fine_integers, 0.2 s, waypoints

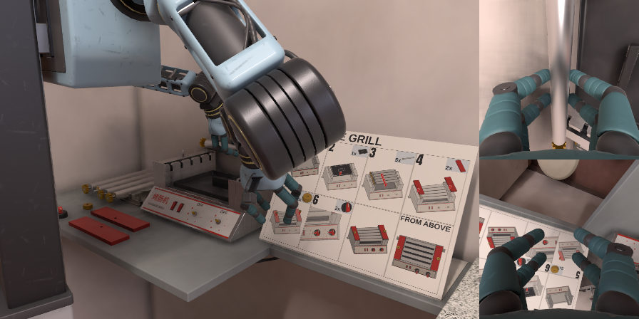R 323 -159 142, 44 14 -89, -53 84 -13, 36, tips 19 -26 131, 19 26 131, -19 26 131, -19 -26 131. L 507 252 172, 52 14 -84, -82 -17 -54, 19, tips 19 18 130, 19 -17 131, -19 -17 131, -19 18 130. Base. Camera -187 -763 445, 56 79 -24, 82 -58 -1
32348,-15884,14172,-7785,25462,39,3568,1857,-2580,13115,1857,2608,13125,-1857,2607,13125,-1857,-2577,13125,50747,25162,17214,-20541,16639,-4622,1872,1863,1808,12951,1857,-1684,13051,-1857,-1675,13052,-1857,1820,13022,0,0,0

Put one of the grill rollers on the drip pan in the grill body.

32294,-15865,14187,-7782,25455,59,3599,1857,-2609,13142,1857,2638,13146,-1857,2637,13146,-1857,-2609,13146,51339,24167,16619,-20621,16050,-5070,430,1863,-449,11876,1857,1801,10956,-1857,1810,10957,-1857,-1773,10920,3,-4,0
